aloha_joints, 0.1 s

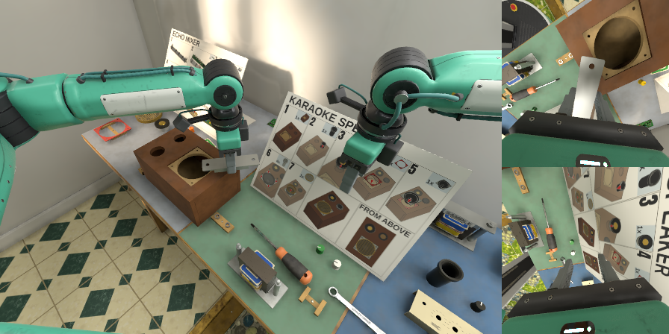R joints 114 45 -106 123 -76 82 23, 465 -176 224, 0 -1 -100, 78 -63 0, 50. L joints 91 32 -90 106 90 -90 -2, 547 89 166, 1 -1 -100, 97 23 1, 37. Torso joints 587. Base. Camera 135 6 598, 68 5 -73, 8 -100 0
[1.591, 0.550, -1.573, 1.850, 1.578, -1.562, -0.040, 0.33, 1.988, 0.794, -1.859, 2.147, -1.322, 1.436, 0.404, 0.45, 0.587, 0.000, 0.000, 0.000]

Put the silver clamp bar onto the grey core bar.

[1.604, 0.559, -1.585, 1.963, 1.596, -1.553, -0.110, 0.28, 1.990, 0.794, -1.858, 2.146, -1.320, 1.438, 0.403, 0.45, 0.586, 0.000, 0.000, 0.000]
